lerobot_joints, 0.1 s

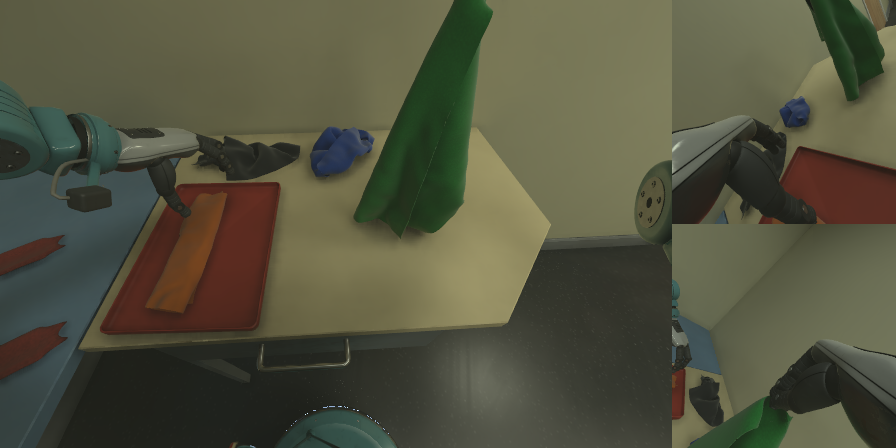R joints 91 30 -16 107 77 -87 9, 541 -133 1201, 36 44 -82, 53 63 57, 0, tips 14 39 126, 21 48 125, 5 48 124. L joints 70 66 -42 132 68 -69 30, 502 216 943, 15 -9 -98, -85 50 -17, 84, tips 15 3 124, 21 -96 125, 4 -97 125. Torso joints 181. Base. Head 0 52. Camera 201 0 1226, 62 0 -78, 0 -100 0
{"right_j1.pos": 91.0, "right_j2.pos": 30.4, "right_j3.pos": -16.1, "right_j4.pos": 106.6, "right_j5.pos": 76.9, "right_j6.pos": -87.2, "right_j7.pos": 9.4, "right_grip.pos": 0, "right_thumb_x.pos": 13.8, "right_thumb_y.pos": 39.1, "right_thumb_z.pos": 125.7, "right_index_x.pos": 20.9, "right_index_y.pos": 47.6, "right_index_z.pos": 124.7, "right_middle_x.pos": 4.7, "right_middle_y.pos": 48.4, "right_middle_z.pos": 124.4, "left_j1.pos": 70.3, "left_j2.pos": 66.2, "left_j3.pos": -41.7, "left_j4.pos": 131.5, "left_j5.pos": 68.2, "left_j6.pos": -69.5, "left_j7.pos": 29.5, "left_grip.pos": 88, "left_thumb_x.pos": 14.7, "left_thumb_y.pos": 2.6, "left_thumb_z.pos": 124.1, "left_index_x.pos": 20.8, "left_index_y.pos": -96.0, "left_index_z.pos": 125.1, "left_middle_x.pos": 3.9, "left_middle_y.pos": -96.9, "left_middle_z.pos": 124.8, "t1.pos": 180.9, "forward.pos": 0.0, "left.pos": 0.0, "turn_left.pos": 0.0, "pan.pos": 0.0, "tilt.pos": 51.5}

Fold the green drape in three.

{"right_j1.pos": 91.1, "right_j2.pos": 30.4, "right_j3.pos": -16.1, "right_j4.pos": 106.6, "right_j5.pos": 76.9, "right_j6.pos": -87.2, "right_j7.pos": 9.5, "right_grip.pos": 0, "right_thumb_x.pos": 18.1, "right_thumb_y.pos": 70.2, "right_thumb_z.pos": 112.1, "right_index_x.pos": 18.9, "right_index_y.pos": 31.0, "right_index_z.pos": 116.9, "right_middle_x.pos": 5.2, "right_middle_y.pos": 41.5, "right_middle_z.pos": 120.5, "left_j1.pos": 70.4, "left_j2.pos": 66.2, "left_j3.pos": -41.7, "left_j4.pos": 131.5, "left_j5.pos": 68.3, "left_j6.pos": -69.6, "left_j7.pos": 29.5, "left_grip.pos": 88, "left_thumb_x.pos": 14.8, "left_thumb_y.pos": 2.6, "left_thumb_z.pos": 124.1, "left_index_x.pos": 20.8, "left_index_y.pos": -96.7, "left_index_z.pos": 125.1, "left_middle_x.pos": 3.8, "left_middle_y.pos": -96.7, "left_middle_z.pos": 124.8, "t1.pos": 180.9, "forward.pos": 0.1, "left.pos": -0.1, "turn_left.pos": 0.0, "pan.pos": 0.0, "tilt.pos": 51.5}
